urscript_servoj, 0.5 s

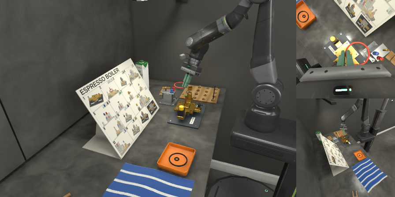R joints 4 20 102 28 51 -83, 462 -5 190, 19 36 -91, 88 -47 0, 4. Torso joints 480. Base. Camera 83 992 664, 47 -75 -46, -86 -51 -4
servoj([0.0754, 0.3564, 1.7804, 0.4968, 0.8933, -1.4485])
rq_move(245)
set_torso([0.480])
set_base([0.000, 0.000, 0.0000])

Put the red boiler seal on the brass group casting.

servoj([-0.0976, 0.3188, 1.9527, 0.1798, 0.4645, -0.3397])
